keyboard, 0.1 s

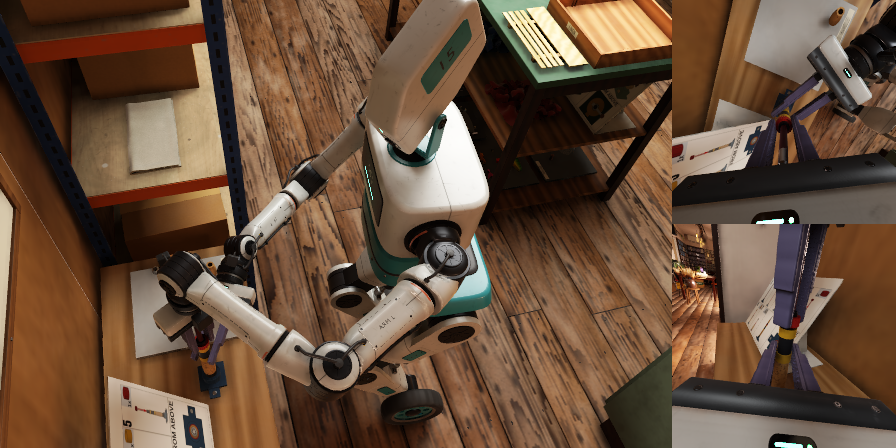R -221 1180 504, -22 17 -96, -97 0 23, 26. L -219 1114 510, 0 100 -1, 71 1 71, 29. Base. Camera 1311, 4 81 59, 100 -5 0

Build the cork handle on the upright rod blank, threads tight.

R> x26 L> e12 x28
